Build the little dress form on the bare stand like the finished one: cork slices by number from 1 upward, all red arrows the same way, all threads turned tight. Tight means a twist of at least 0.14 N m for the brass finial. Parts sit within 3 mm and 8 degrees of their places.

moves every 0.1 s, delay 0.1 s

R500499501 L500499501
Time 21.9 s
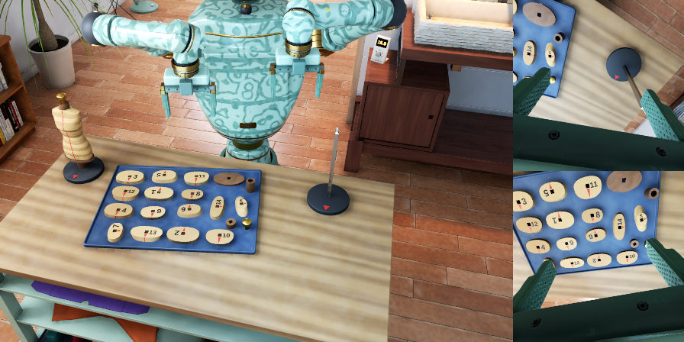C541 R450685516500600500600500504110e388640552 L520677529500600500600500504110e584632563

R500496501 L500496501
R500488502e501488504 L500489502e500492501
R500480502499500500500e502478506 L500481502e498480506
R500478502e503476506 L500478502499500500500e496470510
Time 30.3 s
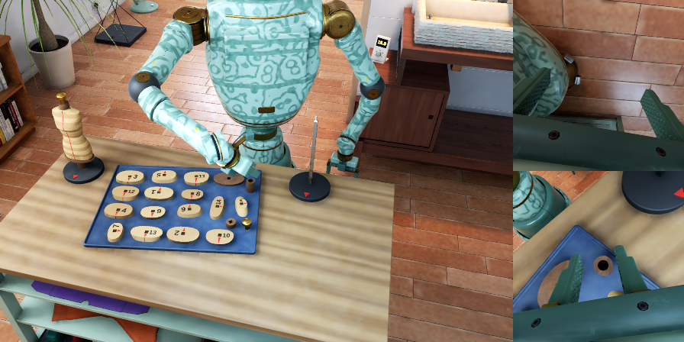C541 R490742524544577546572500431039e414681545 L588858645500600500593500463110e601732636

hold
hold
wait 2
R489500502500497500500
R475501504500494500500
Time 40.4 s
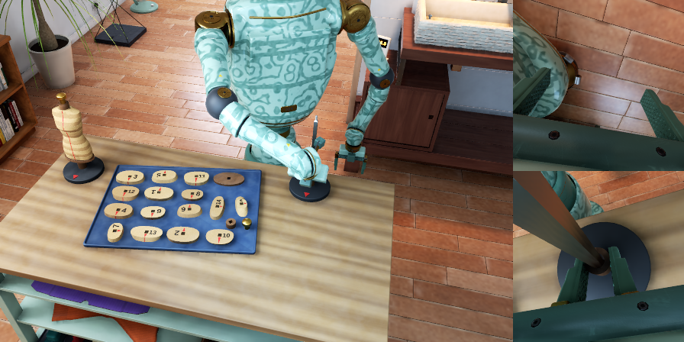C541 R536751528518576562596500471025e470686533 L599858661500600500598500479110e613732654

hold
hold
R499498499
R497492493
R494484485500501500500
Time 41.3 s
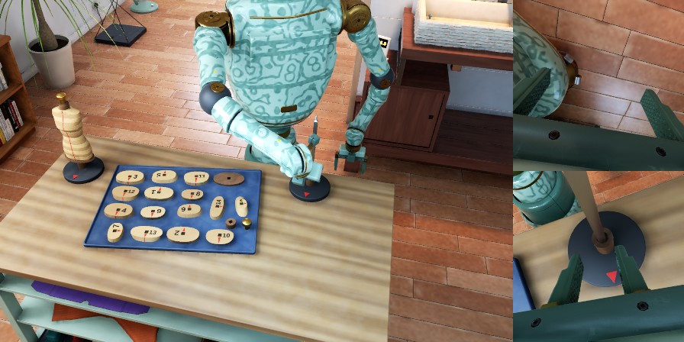C541 R530742520524577560593500463047e462681531 L599858661500600500598500479110e613732654

R452505513501530500500e412506519
R452506514501531500505
R453507515501531500500
R452507514500530500506
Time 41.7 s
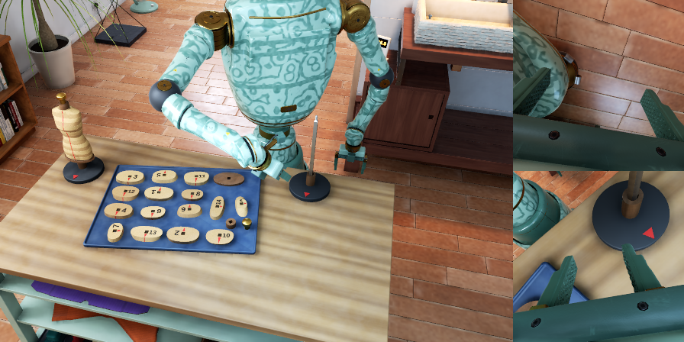C541 R509743524547577544568500427056e426683539 L599858661500600500598500479110e613732654

R451506514500530500500
R452506514501530500504
R455506513501528500500
R460505511501525500500
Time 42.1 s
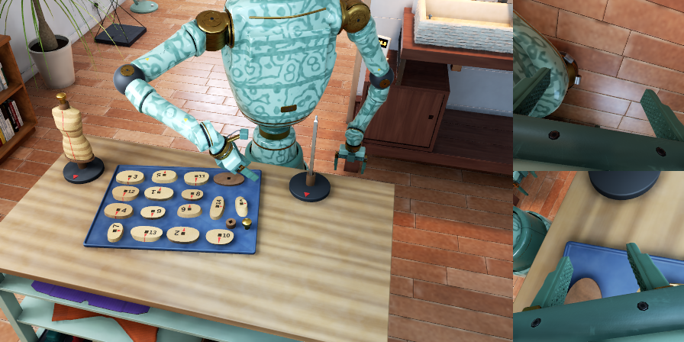C541 R485746531562577514522500403066e394678565 L598858661500600500598500479110e613732654

R469504508500520500500
R479503505500513500500
R490502503500506500500
hold
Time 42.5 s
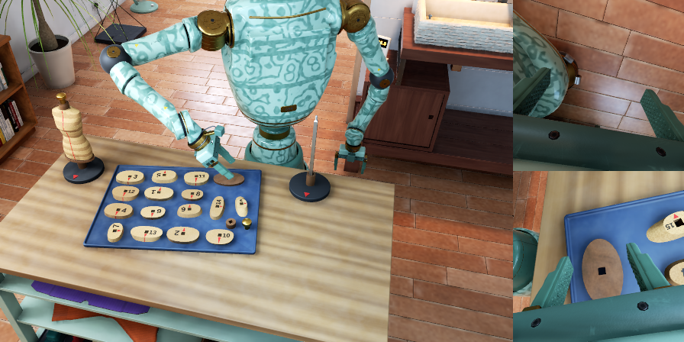C541 R474748534564577498497500400066e388673575 L599858661500600500598500479110e613732654

hold
hold
R500506500
R501513499
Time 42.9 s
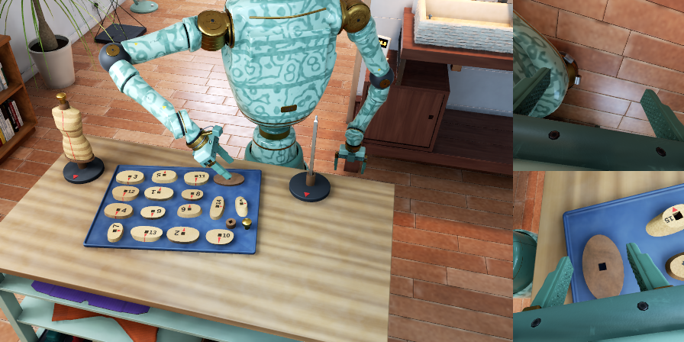C541 R473749534564577497496500400066e387674575 L599858661500600500598500479110e613732654

R501516500
R500516500
R500514500
R500511500
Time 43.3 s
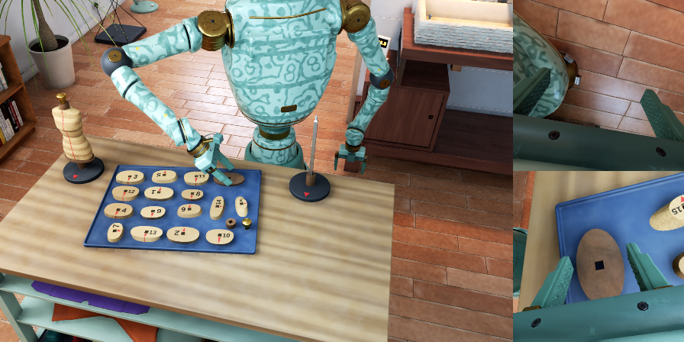C541 R473755534564577497496500400066e389676573 L599858661500600500598500479110e613732654

R500506500
hold
hold
R500500500500501500486
hold
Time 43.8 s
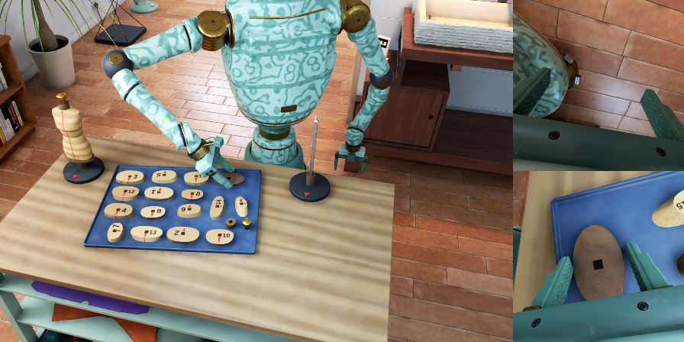C541 R473758534564577497496500400066e389677572 L599858661500600500598500479110e613732654

hold
hold
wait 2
R500489501
R501476501
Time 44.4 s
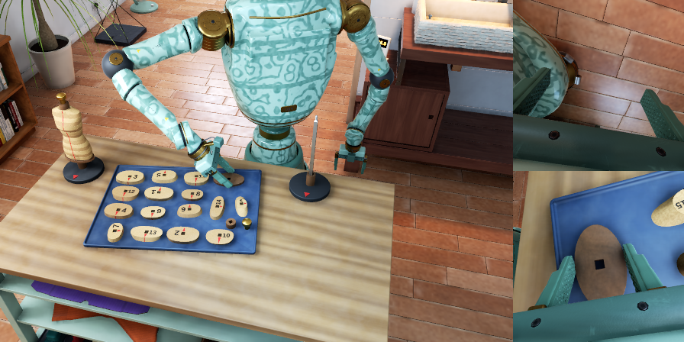C541 R473758534564577497495500400058e389677572 L599858661500600500598500479110e613732654

R507463499
R515454496
R522450493
R527449492
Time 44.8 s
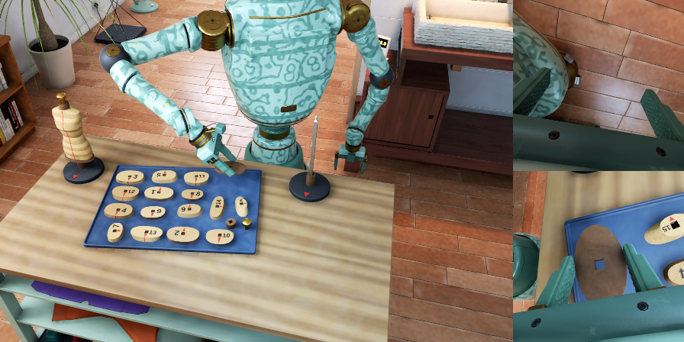C541 R477743533564577496495500400058e388673574 L599858661500600500598500479110e613732654

R529449491
R529448491e513494477
R529448491
R529448491500501500500
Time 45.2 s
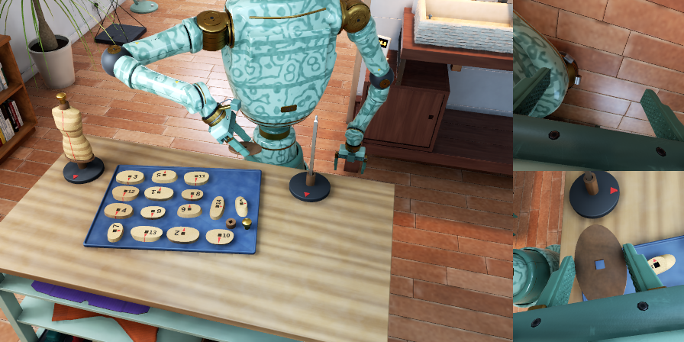C541 R490717528564577497495500400058e393670564 L598858661500600500598500479110e614732654

R530449491
R532450492500501499500
R537454493500503499500
R542460496500505500500
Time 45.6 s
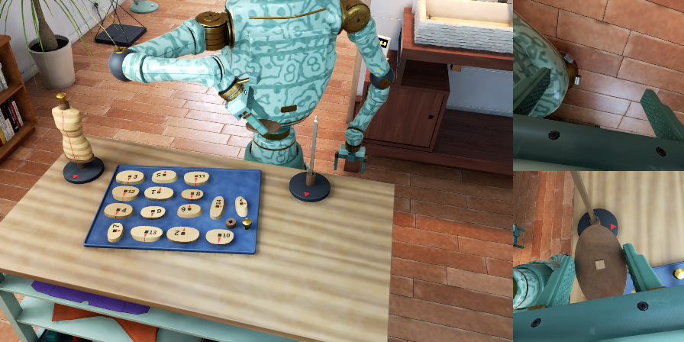C541 R502697525564577496493500400058e401667554 L599858661500600500598500479110e614732654

R549471500500508500500
R554483503499510500500
R552495505499511499500
R545503506500510499500e541493482
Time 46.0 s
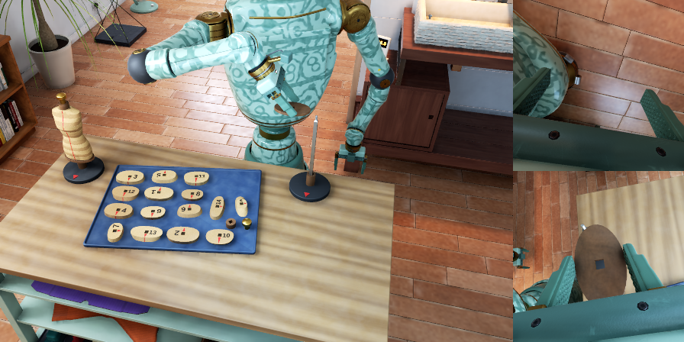C541 R524684524562577489482500402058e420661540 L599858661500600500598500479110e614732654

R528511504500506499500e526498490
R512516502499503499500
R503512501
R500505501500500500500
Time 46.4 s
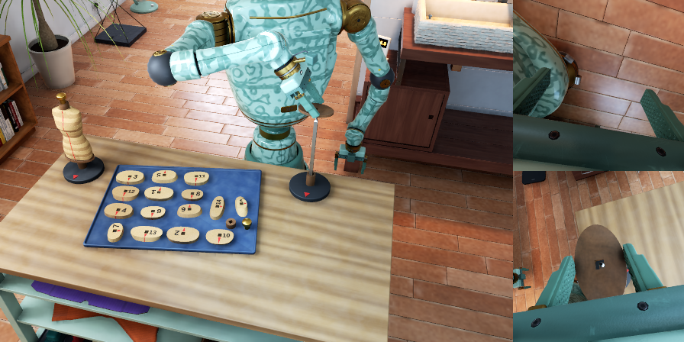C541 R537688526562577482472500404058e433660534 L599858661500600500598500479110e614732654

hold
hold
R500501499
R501504499
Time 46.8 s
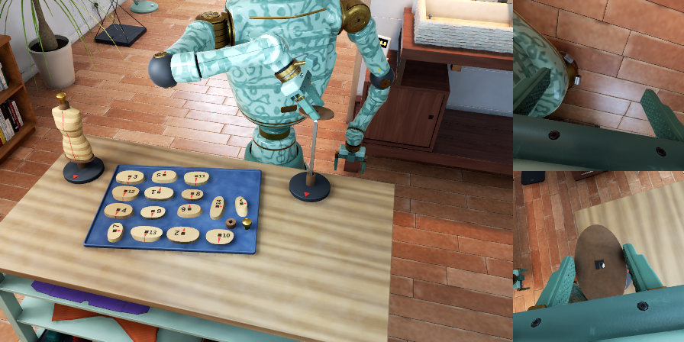C541 R538689526562577482472500404058e433661534 L599858661500600500598500479110e614732654

R501508500500499500500
R500511501
R500512500
R500514500
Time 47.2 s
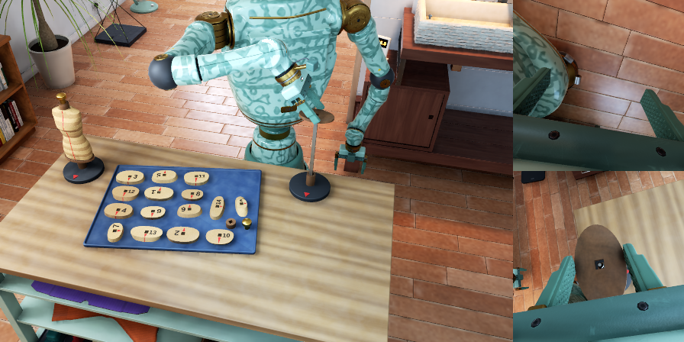C541 R538693526562577483473500404058e433662534 L599858661500600500598500479110e614732654

R500521500
R499528500
R499537500
R500545500
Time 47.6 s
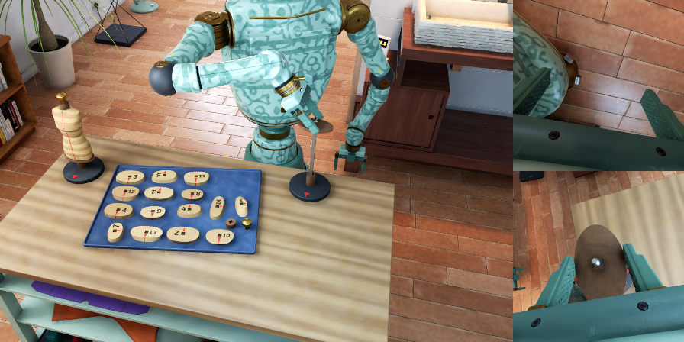C541 R538704526562577483473500404058e432670534 L599858661500600500598500479110e614732654

R500548500
R500549500
R500549500
R500547499e501524506
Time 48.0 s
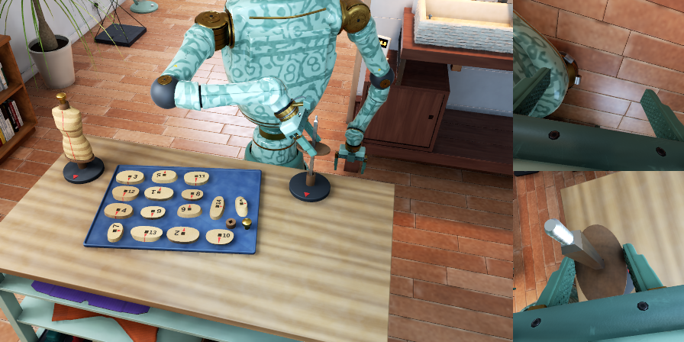C541 R538726526562577483473500404058e432683536 L599858661500600500598500479110e614732654

R500540499e501519505
R500531499e501516504
R500522499e501512503
R500513499e501507502
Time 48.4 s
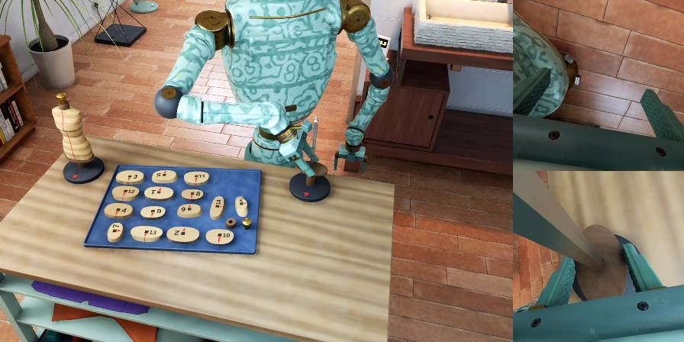C541 R538741526562577483473500404058e432689538 L598858661500600500598500479110e613732654

hold
R500501499500501500500
hold
hold
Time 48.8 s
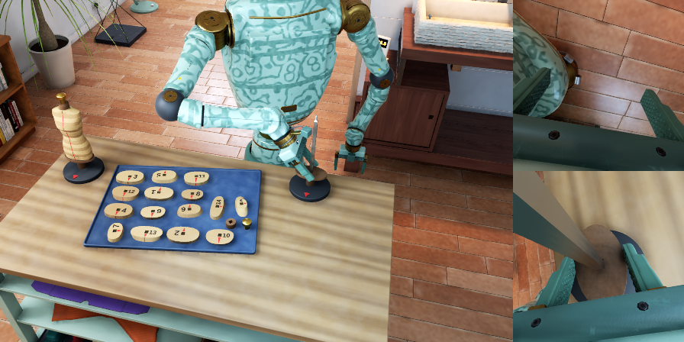C541 R538744526562577483473500404058e433691538 L599858661500600500598500479110e614732654

R500500500
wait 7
R500500500500500500512
hold
hold
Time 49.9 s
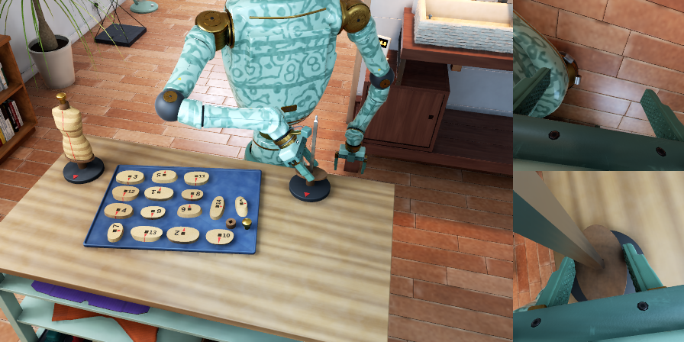C541 R538744526562577482472500404063e432691539 L599858661500600500598500479110e614732654

hold
hold
R500492500
R500481500
R499465500
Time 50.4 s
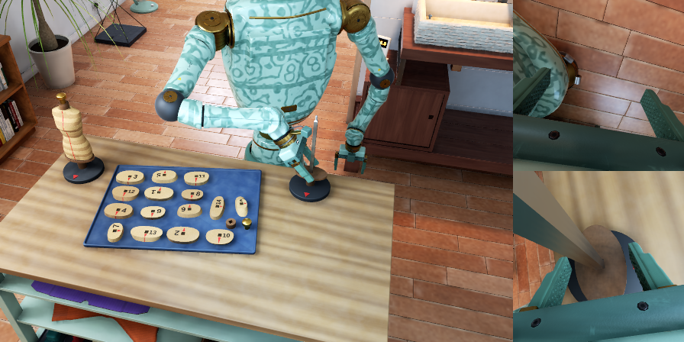C541 R538743526562577482472500404070e432691538 L599858661500600500598500479110e614732654

R499450500
R500441501
R500437501
R500435500e502461494
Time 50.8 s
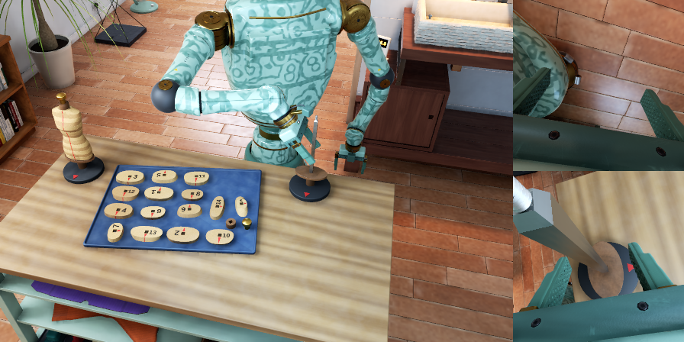C541 R538720526562576482472500404070e431676535 L599858661500600500598500479110e614732654

R500435501e503460496
R496440499500504500500
R488448494500510500500
R477465489500518500500
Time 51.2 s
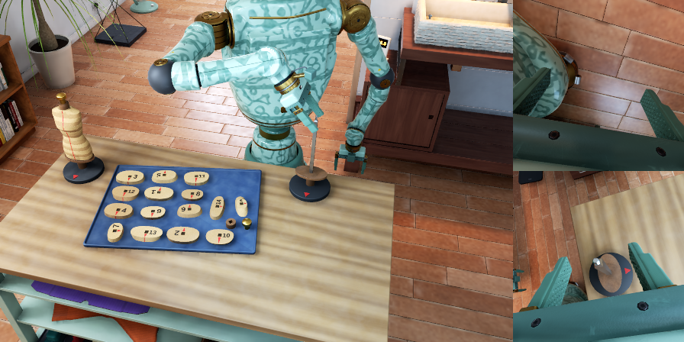C541 R537695525561576480470500405070e432664534 L599858661500600500598500479110e614732654

R468486485500526500500
R463498483500530500500
R461500483500532500500
R461500483500532501500
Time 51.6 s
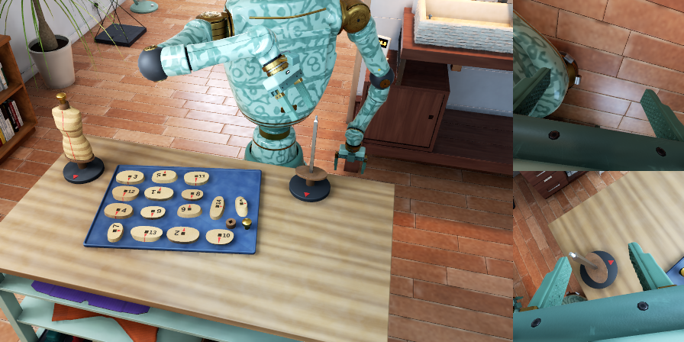C541 R524686519551576460438500421070e425657538 L598858661500600500598500479110e614732654

R461500484500532501497
R459501485500532501500
R458501487500532500500
R457500490500532500500
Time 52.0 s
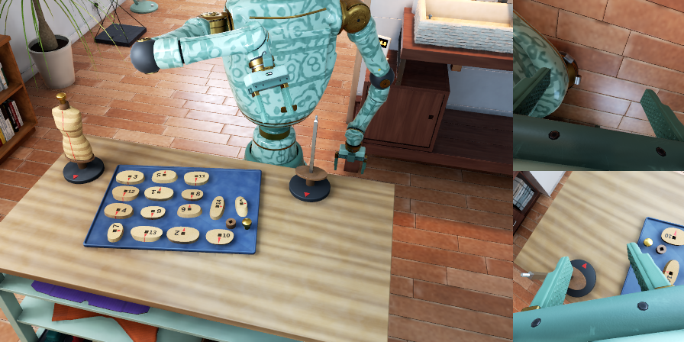C541 R507686512526577441409500460067e420653541 L599858661500600500598500479110e614732654

R456500493500532501500
R455501494500533501500e496484507
R454501496500533501500e494478510
R453500499500532501500e493475513
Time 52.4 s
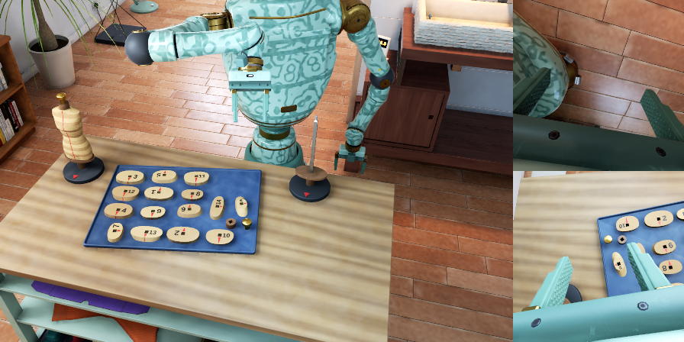C541 R487686509496577436400501507067e417648544 L599858661500600500598500479110e614732654

R452500501501532501500e493476514
R451500502501532501500e494477515
R450500503500532501500e492482515
R450500505500532501500e491490513
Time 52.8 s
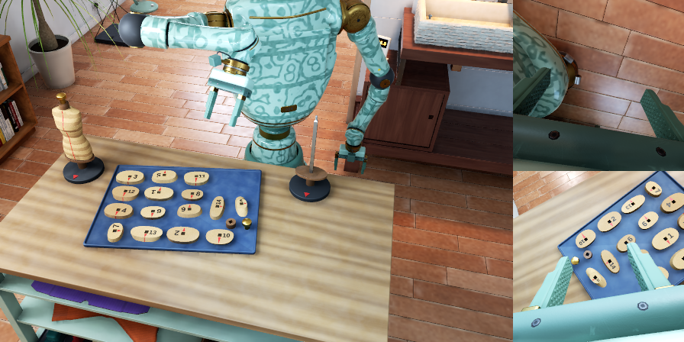C541 R464686509463577448419500558067e412636552 L599858661500600500598500479110e614732654

R450500506501532501497e490492513
R450500507501533501500e489492514
R450500508500533501500
R450504508500532501500
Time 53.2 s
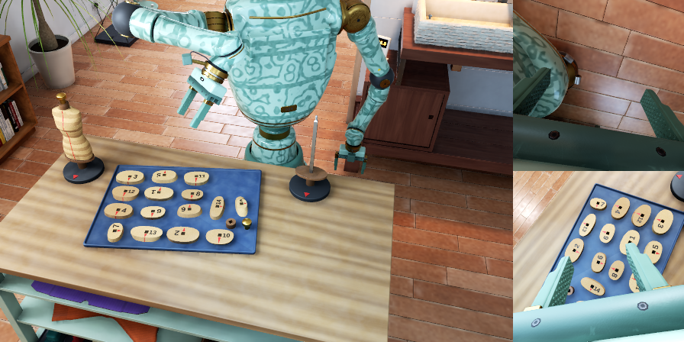C541 R442686512443577472456500590064e407634558 L598858661500600500598500479110e614732654

R450509507500532501500
R455523506500528501500
R464542505501523501500
R477556503501515501500
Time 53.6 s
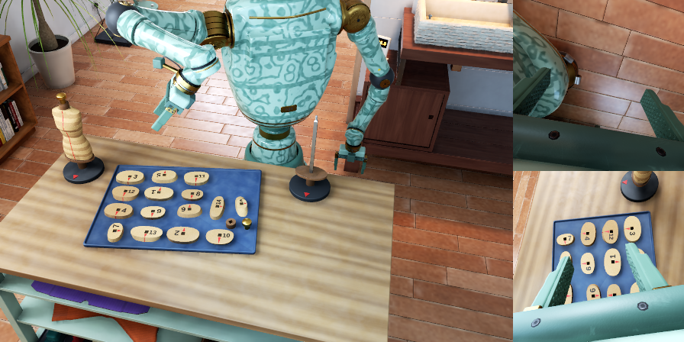C541 R423691515436577497495500600064e402638561 L599858661500600500598500479110e614732654

R490562501
R498564500499501500500
R500564500
R500563500
